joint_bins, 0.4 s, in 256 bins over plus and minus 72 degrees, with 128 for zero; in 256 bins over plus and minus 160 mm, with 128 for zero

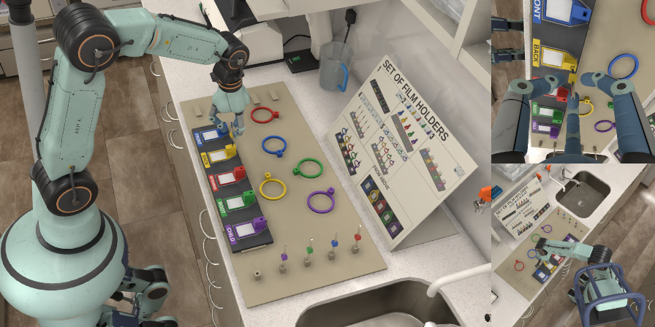R joints -15 6 108 -1 56 33, 397 115 122, 0 3 -100, 95 -30 0, 25, tips 0 -21 146, 18 10 146, -17 10 146. Torso joints 225. Base. Camera 145 -868 1086, 19 65 -74, 96 -29 -1

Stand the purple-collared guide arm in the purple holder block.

137 124 116 130 144 119 47 128 128 128 128 128 128 128 128 128 128 128 128 128
